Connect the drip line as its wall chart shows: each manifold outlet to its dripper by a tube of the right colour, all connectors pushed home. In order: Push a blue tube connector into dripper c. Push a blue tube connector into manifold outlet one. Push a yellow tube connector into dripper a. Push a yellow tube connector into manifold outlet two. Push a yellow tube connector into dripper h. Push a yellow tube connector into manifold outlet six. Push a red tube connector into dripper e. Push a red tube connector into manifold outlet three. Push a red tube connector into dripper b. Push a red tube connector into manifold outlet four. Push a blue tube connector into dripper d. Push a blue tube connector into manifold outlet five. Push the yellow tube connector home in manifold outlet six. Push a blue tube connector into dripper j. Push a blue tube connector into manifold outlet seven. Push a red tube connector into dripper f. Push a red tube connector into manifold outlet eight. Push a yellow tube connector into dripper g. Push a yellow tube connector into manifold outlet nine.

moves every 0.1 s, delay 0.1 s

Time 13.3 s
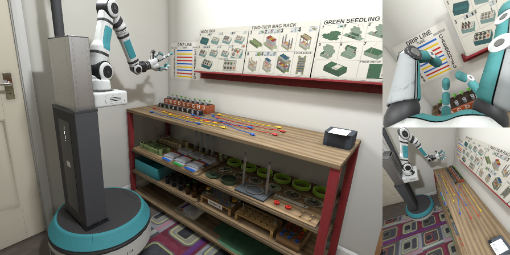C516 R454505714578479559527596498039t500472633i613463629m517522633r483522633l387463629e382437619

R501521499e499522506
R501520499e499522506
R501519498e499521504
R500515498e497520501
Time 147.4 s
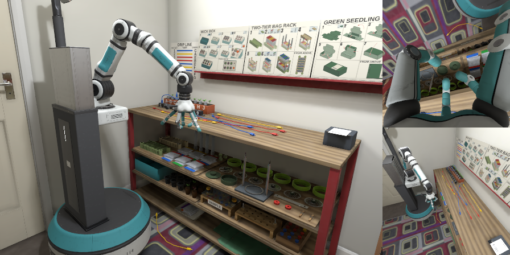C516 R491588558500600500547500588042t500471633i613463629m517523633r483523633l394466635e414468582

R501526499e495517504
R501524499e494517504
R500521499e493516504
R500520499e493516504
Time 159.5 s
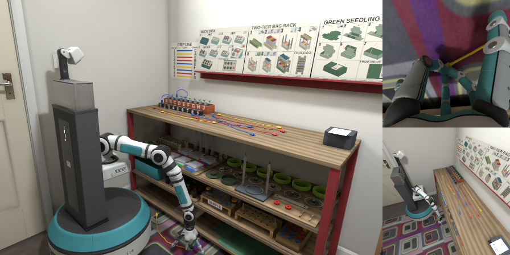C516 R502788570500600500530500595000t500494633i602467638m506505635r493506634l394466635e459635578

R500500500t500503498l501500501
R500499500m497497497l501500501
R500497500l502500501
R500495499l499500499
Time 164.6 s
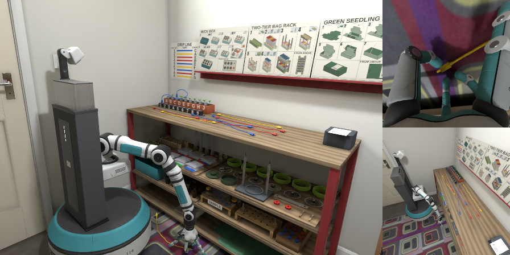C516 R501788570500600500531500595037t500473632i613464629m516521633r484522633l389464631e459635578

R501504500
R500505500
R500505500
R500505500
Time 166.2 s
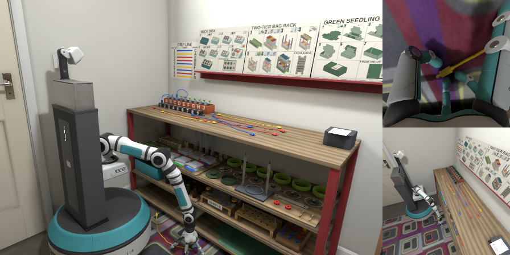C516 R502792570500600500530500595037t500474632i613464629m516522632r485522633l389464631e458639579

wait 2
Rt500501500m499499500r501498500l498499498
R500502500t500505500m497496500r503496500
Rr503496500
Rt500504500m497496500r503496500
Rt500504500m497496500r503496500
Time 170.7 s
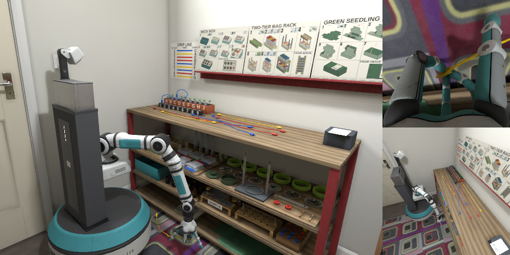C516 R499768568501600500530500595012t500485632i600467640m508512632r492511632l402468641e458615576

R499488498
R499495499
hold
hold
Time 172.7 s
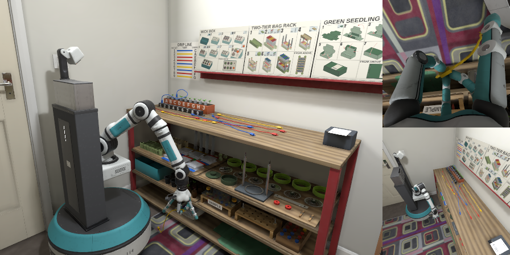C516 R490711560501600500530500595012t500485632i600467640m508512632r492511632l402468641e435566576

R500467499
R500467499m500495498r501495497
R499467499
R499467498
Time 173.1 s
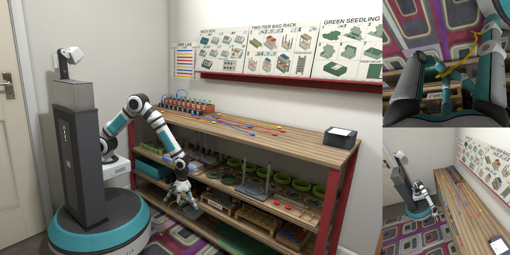C516 R489696560500600500530500595013t500485632i600467640m509512632r492511632l402468641e426557579

R500466498
R500466498
R500467499
R500467499
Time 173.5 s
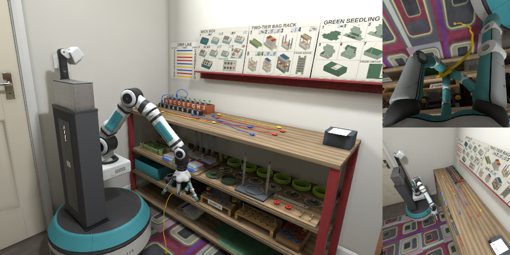C516 R489680559500600500530500595013t500485632i600467640m509511632r492511632l402468641e418551581

R500467498
R500467498
R500467498
R500467498
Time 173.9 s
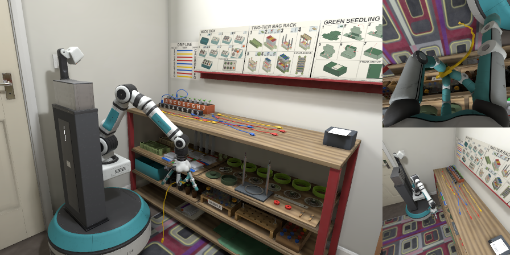C516 R489665559500600500530500595012t500485632i600467640m509511632r492511632l402468641e410546584

R499467498
R500466499
R500467499
R499469498
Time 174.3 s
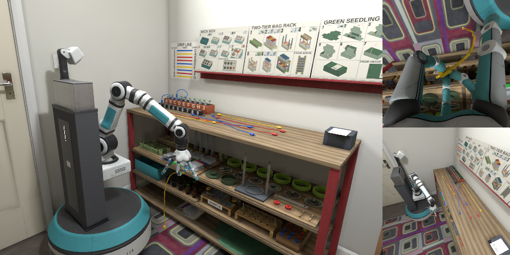C516 R488650559500600500530500595012t500485632i600467640m509511632r492511632l402468641e403543586

R499472498
R500479498
R501487499
R500494499
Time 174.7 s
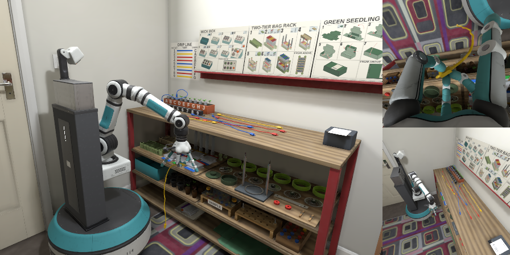C516 R488640558500600500530500595012t500485632i600467640m509511632r492511632l402468641e400542587

hold
hold
hold
hold
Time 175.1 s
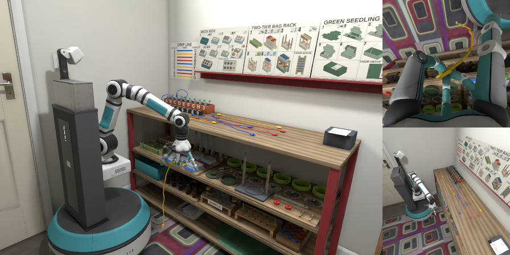C516 R488639558500600500530500595012t500485632i600467640m509511632r492511632l402468641e399541587

hold
R501500499
R501497499t500507495m498495497r500495498e494494503
R500494499e494490503
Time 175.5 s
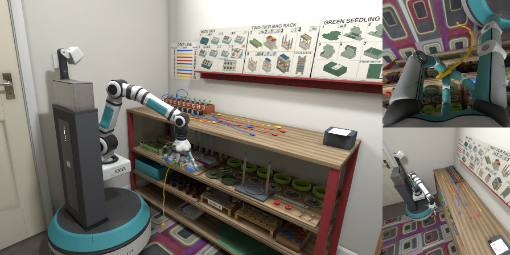C516 R488639558500600500530500595012t500485632i600467640m509511632r492511632l402468641e399541587

R500491499e494486503
R500488499e494483503
R500484499e494480503
R500481499e493478503
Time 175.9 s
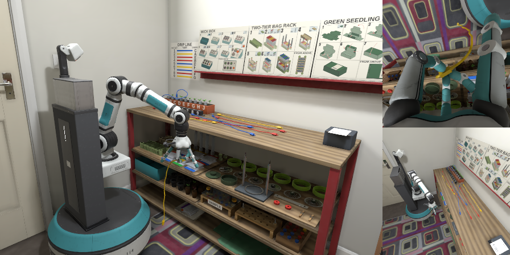C516 R488634558500600500530500595012t500485632i600467640m508512632r492511632l402468641e399537587

R501479499e493477503
R501476499e492477504
R500476499e492477504
R500478499e492477504
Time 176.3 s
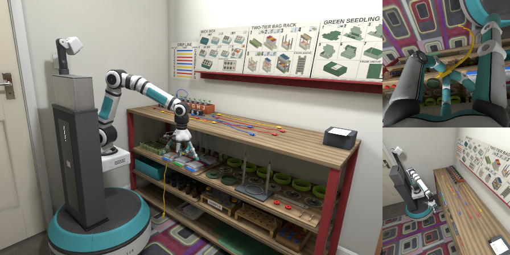C516 R488622558500600500530500595012t500485632i600467640m508512632r492511632l402468641e399526587

R500481499e493477503
R500482499e494477503
R500482499e494477503
R500481499e493477503
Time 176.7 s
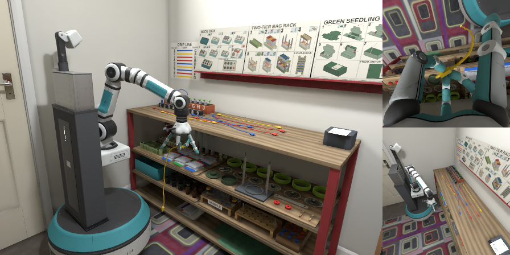C516 R488613558500600500530500595012t500485632i600467640m508512632r492511632l402468641e399517587

R500480499e493477503
R501481499e493477503
R501480498e493477503
R500481499e493477503
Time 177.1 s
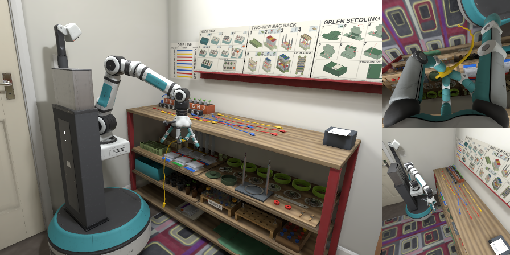C516 R488604558500600500530500595012t500485632i600467640m508512632r492511632l402468641e399508587

R500480499e492477504
R500481499e493477504
R501481498e493477503
R501482499e493477503
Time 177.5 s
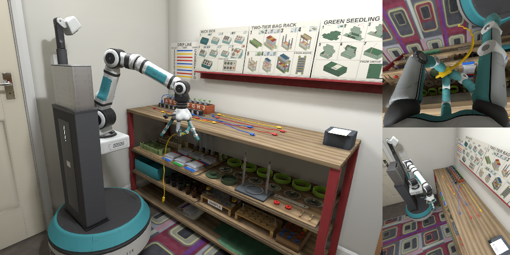C516 R488595558500600500530500595012t500485632i600467640m508512632r492511632l402468641e399499587

R500482499e493477504
R500480499e492477504
R500481498e492477504
R501480499e492477504
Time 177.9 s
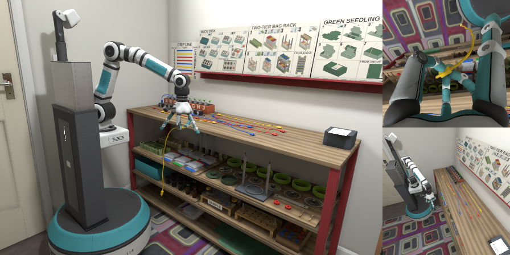C516 R488586558500600500530500595012t500485632i600467640m508512632r492511632l402468641e399490587

R501481499e492477504
R500481499e492477504
R500482498e492477504
R500480498e492477504
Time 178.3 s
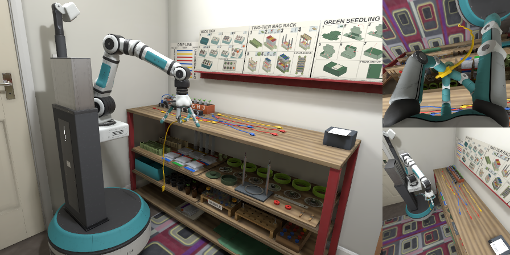C516 R488577558500600500530500595012t500485632i600467640m508512632r492511632l402468641e399481587

R501481499e492477504
R501482499e493477504
R500482499e492477504
R500480498e491477504
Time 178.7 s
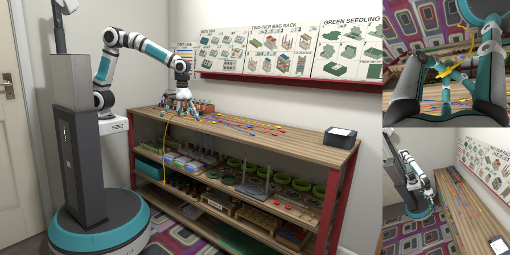C516 R488569558500600500530500595012t500485632i600467640m508512632r492511632l402468641e399472587

R500481498e492477504
R501481499e492477504
R501481499e492477504
R500481499e492477504
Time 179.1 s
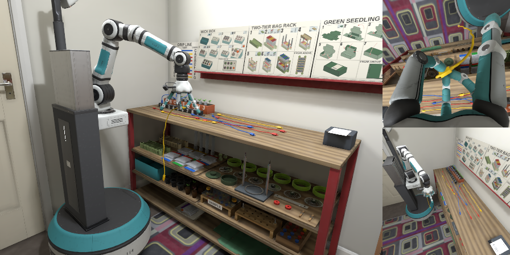C516 R488560558500600500530500595012t500485632i600467640m508512632r492511632l402468641e399463587

R500482498e492477504
R500482498e492477504
R501481499e492477504
R501480499e491477504
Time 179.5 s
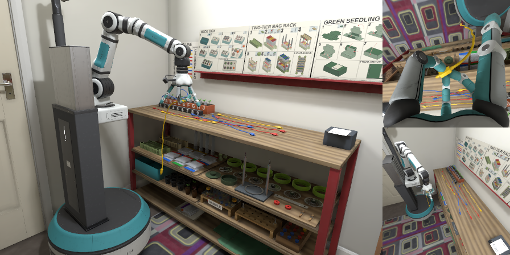C516 R488551558500600500530500595012t500485632i600467640m508512632r492511632l402468641e399455587

R500481499e491477504
R500482498e492477504
R501484498e493477504
R501487498e493478504
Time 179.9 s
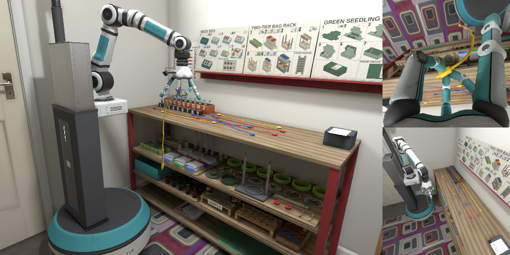C516 R488543558500600500530500595012t500485632i600467640m508512632r492511632l402468641e400446587

R500491499e492483504
R500494499e491488504
hold
R501499498
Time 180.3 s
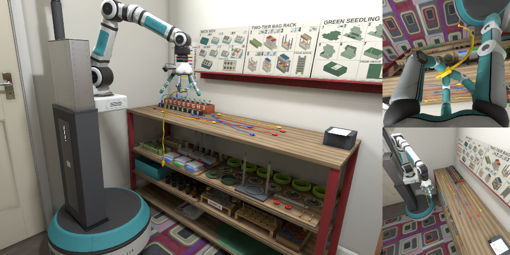C516 R488540558500600500530500595012t500485632i600467640m508512632r492511632l402468641e400442587

hold
hold
hold
R501497499
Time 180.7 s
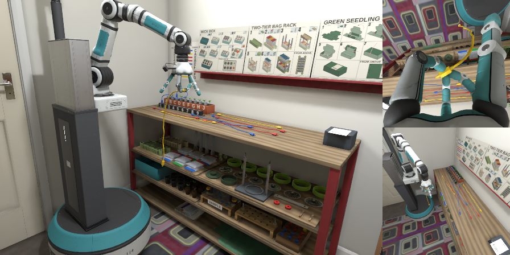C516 R488539558500600500530500595012t500485632i600467640m508512632r492511632l402468641e400442587

R501494500501501499500
R501490501502502498500
R501485502502503498500
R502480503503503497500
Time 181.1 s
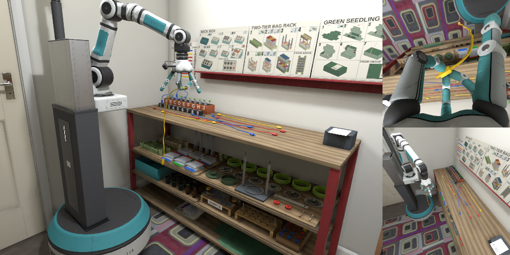C516 R488535559503600501533498594012t500485632i600467640m508512632r492511632l402468641e398441587

R503477504504504497500
R503472504504505496500
R503469505505505496500
R502467506505505496500
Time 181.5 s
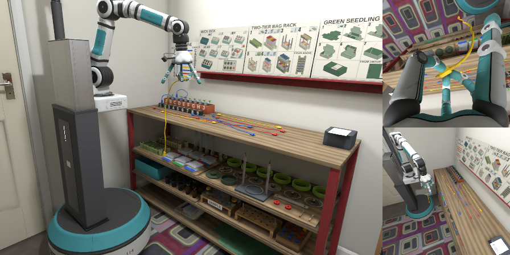C516 R490524562508599506538491592012t500485632i600467640m508512632r492511632l402468641e394440588

R503467507504506496500
R503468508504506495500
R503468508505506495500
R503468509505506495500
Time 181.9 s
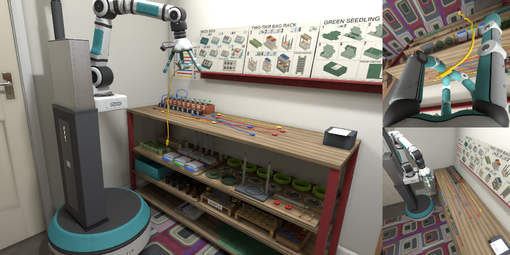C516 R491508566517598512546482587012t500485632i600467640m508512632r492511632l402468641e387438591

R503469509504506495500
R503469511504507495500
R503469512504507495500
R503469512503507495500
